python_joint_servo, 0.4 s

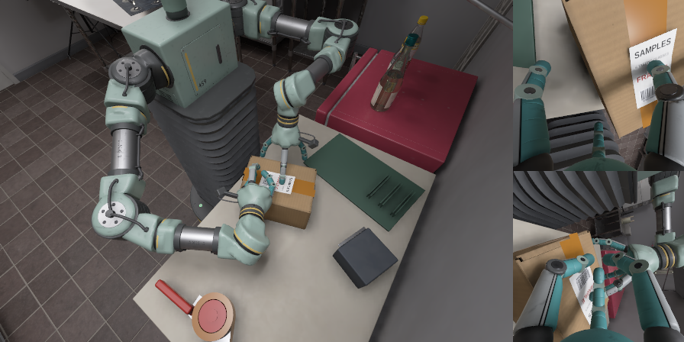R joints 69 50 -79 84 -63 105 99, 411 -160 180, -51 81 -30, 53 57 63, 16, tips 0 -16 147, 14 8 146, -14 8 146. L joints 88 15 -92 110 -126 89 11, 432 -57 127, 10 -24 -97, 50 -83 26, 142, tips 0 83 146, 71 -41 147, -71 -41 146. Torso joints 406. Base. Camera 661 -438 754, -37 41 -83, 79 61 -6
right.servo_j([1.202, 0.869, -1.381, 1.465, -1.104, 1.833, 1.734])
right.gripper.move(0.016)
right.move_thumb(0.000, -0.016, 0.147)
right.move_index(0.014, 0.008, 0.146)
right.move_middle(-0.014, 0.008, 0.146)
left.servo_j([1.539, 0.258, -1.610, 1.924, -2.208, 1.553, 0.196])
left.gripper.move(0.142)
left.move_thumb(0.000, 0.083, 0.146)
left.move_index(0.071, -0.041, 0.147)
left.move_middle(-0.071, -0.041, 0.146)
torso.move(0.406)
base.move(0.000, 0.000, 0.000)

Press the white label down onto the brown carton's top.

right.servo_j([1.224, 0.890, -1.390, 1.421, -1.127, 1.912, 1.665])
right.gripper.move(0.041)
right.move_thumb(0.000, -0.031, 0.147)
right.move_index(0.026, 0.015, 0.146)
right.move_middle(-0.027, 0.015, 0.146)
left.servo_j([1.573, 0.233, -1.616, 1.882, -2.147, 1.600, 0.149])
left.gripper.move(0.135)
left.move_thumb(0.000, 0.063, 0.152)
